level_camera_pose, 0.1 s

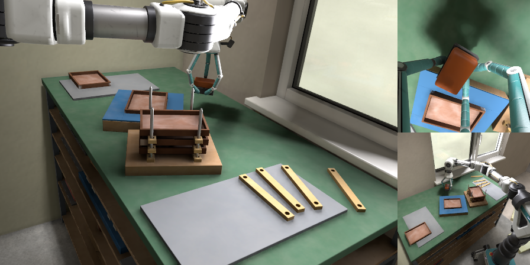R 47 393 1141, -4 100 5, -12 4 -99, 42, tips 0 -43 198, 14 13 196, -14 13 196. Base. Camera 1290, 4 44 90, 100 -8 0
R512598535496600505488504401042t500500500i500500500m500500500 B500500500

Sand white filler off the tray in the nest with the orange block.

R508598537493600505508505400027t500537491i504474496m495476497
